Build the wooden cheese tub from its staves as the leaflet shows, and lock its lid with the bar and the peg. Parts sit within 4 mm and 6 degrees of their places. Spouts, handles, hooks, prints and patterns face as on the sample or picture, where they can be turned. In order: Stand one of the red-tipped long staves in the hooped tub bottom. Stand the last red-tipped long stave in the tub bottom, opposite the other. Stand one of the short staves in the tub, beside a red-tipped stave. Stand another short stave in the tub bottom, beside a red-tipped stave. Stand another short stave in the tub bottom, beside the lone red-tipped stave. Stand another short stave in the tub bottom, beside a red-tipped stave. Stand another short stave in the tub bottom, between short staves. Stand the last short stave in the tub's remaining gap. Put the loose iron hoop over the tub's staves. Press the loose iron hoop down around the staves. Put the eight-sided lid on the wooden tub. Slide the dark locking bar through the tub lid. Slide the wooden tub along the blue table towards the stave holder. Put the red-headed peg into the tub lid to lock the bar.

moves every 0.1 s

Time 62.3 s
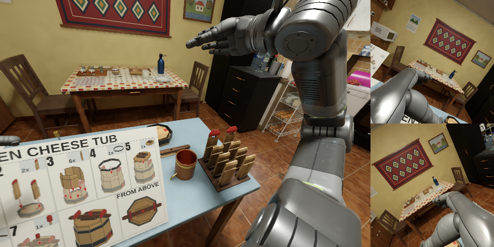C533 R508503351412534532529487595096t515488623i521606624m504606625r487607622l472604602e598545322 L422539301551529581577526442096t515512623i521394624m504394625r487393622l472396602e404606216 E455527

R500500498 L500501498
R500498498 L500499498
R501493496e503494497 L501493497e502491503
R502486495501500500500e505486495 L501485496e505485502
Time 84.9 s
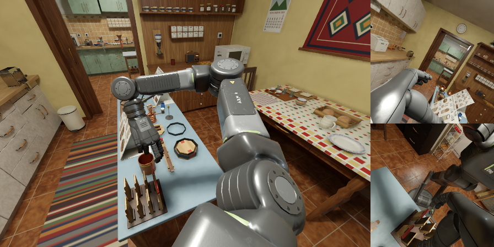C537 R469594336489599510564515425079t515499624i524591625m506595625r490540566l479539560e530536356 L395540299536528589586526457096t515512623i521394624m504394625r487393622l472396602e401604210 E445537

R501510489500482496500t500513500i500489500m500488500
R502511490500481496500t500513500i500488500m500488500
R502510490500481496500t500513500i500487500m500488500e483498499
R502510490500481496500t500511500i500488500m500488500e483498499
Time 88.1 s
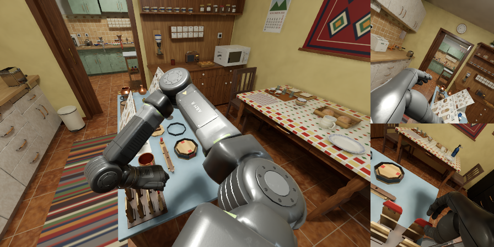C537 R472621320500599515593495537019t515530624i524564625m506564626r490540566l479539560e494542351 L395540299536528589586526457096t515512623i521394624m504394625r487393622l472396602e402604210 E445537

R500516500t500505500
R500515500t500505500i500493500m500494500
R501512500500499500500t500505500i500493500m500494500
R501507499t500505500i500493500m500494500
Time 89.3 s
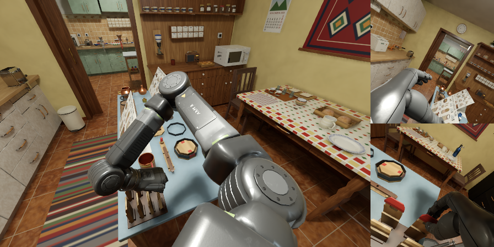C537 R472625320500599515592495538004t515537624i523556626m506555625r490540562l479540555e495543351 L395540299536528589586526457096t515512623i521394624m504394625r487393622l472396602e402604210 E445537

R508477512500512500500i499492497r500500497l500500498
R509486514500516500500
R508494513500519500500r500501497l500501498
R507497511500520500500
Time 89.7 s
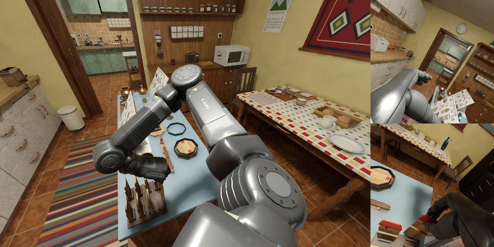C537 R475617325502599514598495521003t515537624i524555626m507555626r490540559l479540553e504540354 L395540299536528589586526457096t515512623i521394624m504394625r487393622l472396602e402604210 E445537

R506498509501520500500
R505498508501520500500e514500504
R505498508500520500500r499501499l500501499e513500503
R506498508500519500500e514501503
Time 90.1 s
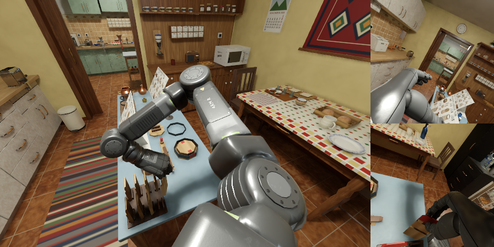C537 R478617330506599513599495488003t515537624i524555626m507555626r490541557l479541552e510541356 L395540299536528589586526457096t515512623i521394624m504394625r487393622l472396602e402604210 E445537

R506498508500519500500
R505498508500520500500r500502499
R505498508500520500500
R505498508500520500500
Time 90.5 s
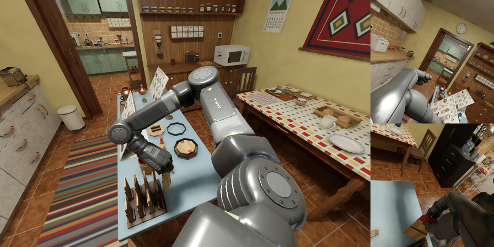C537 R480616333510599511593495464003t515537624i524555626m507555626r490543556l478542551e517542357 L395540299536528589586526457096t515512623i521394624m504394625r487393622l472396602e401604210 E445537

R505498508500519500500
R506499508500519500500e517502502
R506499508500520500500e515500501
R505498508500520500500
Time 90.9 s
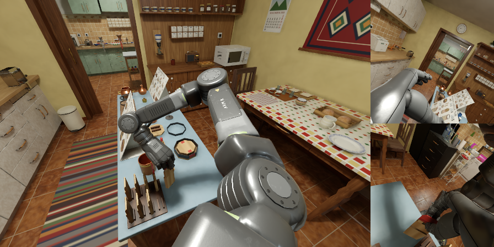C537 R482617337512599508580495440003t515537624i524555626m507555626r490543556l478542551e524543358 L395540299536528589586526457096t515512623i521394624m504394625r487393622l472396602e402604210 E445537

R505498508500520500500
R505498508500520500500
R506498508501519500500
R506498508501519500500t502514495
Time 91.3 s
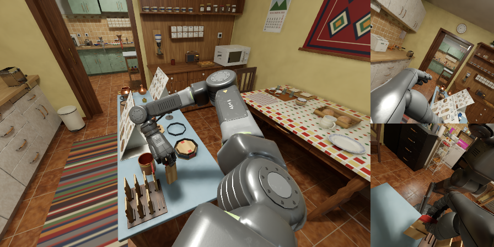C537 R484616341514599503556495418003t515537624i524555626m507555626r490543556l478542551e531545358 L395540299536528589586526457096t515512623i521394624m504394625r487393622l472396602e402604209 E445537

R505498508500519500500
R505499508500520500500
R506499508500520500500e519503498
R506498507500519500500e520500497
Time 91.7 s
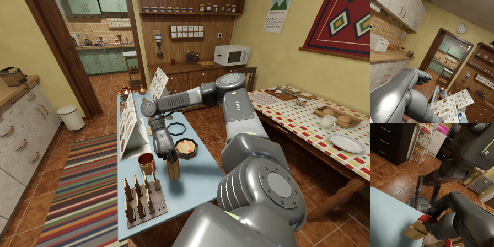C537 R486616345515599499531494405003t515537624i524555626m507555626r490543556l478542551e539547358 L395540299536528589586526457096t515512623i521394624m504394625r487393622l472396602e401604209 E445537

R506498508500520500500
R505499508500520500500
R505499508501520500500e523511496
R506498508501520500500
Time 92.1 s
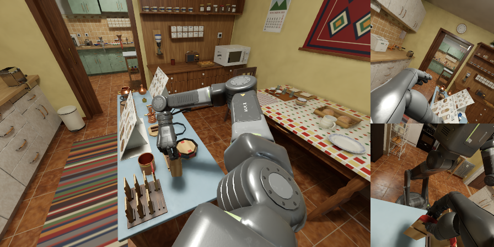C537 R488616349514599495503495400003t515537624i524555626m507555626r490543556l478542551e547549356 L395540299536528589586526457096t515512623i521394624m504394625r487393622l472396602e401604209 E445537

R506498508500520500500
R506498508500519501500
R506498507500519500500
R506498508500520500500
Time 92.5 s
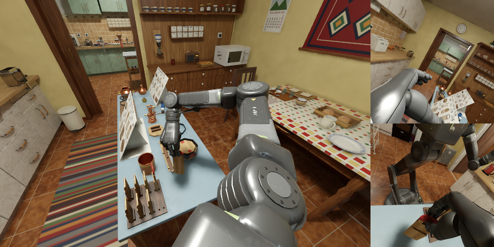C537 R491616352512599491475494403003t515537624i524555626m507555626r490543556l478542551e556552354 L395540299536528589586526457096t515512623i521394624m504394625r487393622l472396602e401604209 E445537

R505499508500520500500
R506499508500519500500
R506499508501519500500
R506498508501520500500
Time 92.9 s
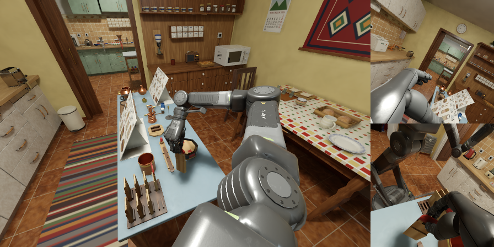C537 R493616356509599488449494414003t515537624i524555626m507555626r490543556l478542551e564555351 L395540299536528589586526457096t515512623i521394624m504394625r487393622l472396602e401604209 E445537

R506498507500520500500
R506498507500520500500
R506498508500519500500
R506498508500519500500
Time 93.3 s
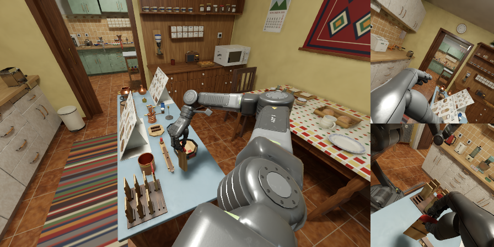C537 R495616359506599486429494430003t515537624i524555626m507555626r490543556l478542551e572557346 L395540299536528589586526457096t515512623i521394624m504394625r487393622l472396602e401604209 E445537

R505499508500519500500
R505499507501520500500
R506498507501520500500t503514496e518509485
R506498508500520500500e516511486
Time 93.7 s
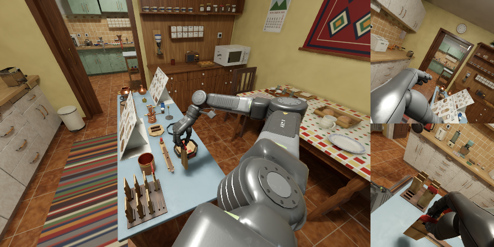C537 R497616364501599485410495456003t515537624i524555626m507555626r490543556l478542551e579560341 L395540299536528589586526457096t515512623i521394624m504394625r487393622l472396602e401604209 E445537

R506498508500520501500
R506499508500519500500
R506499507500519500500
R505498508500520500500
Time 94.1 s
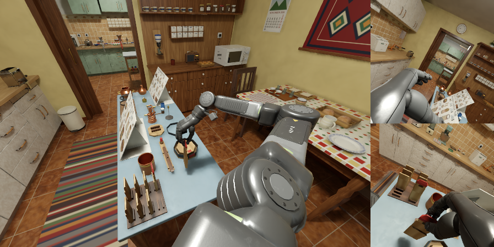C537 R499616367497599485402494479003t516537625i524555626m507555626r490543556l478542551e585563335 L394540299536528589586526457096t515512623i521394624m504394625r487393622l472396602e401604209 E445537

R505498508501520500500
R505499508501520500500
R505499507500519500500
R506498507500520500500
